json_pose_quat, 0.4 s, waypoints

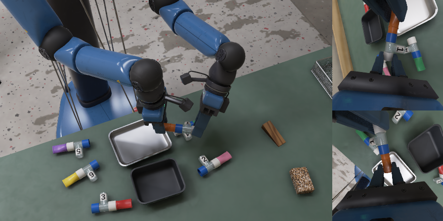R 554 8 99, 9 11 -99, 77 -64 0, 24. L 618 90 92, 27 -56 -78, -62 52 -59, 25. Camera 961 -237 935, -45 29 -85, 53 85 1
{"right": {"position": [0.554, 0.008, 0.099], "rotation": [0.032, -0.904, -0.422, -0.065], "gripper": 0.024}, "left": {"position": [0.618, 0.090, 0.092], "rotation": [0.018, -0.363, 0.871, -0.330], "gripper": 0.025}}

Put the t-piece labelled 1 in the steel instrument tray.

{"right": {"position": [0.556, 0.011, 0.099], "rotation": [0.033, -0.903, -0.422, -0.070], "gripper": 0.000}, "left": {"position": [0.617, 0.088, 0.092], "rotation": [0.015, -0.361, 0.872, -0.331], "gripper": 0.000}}
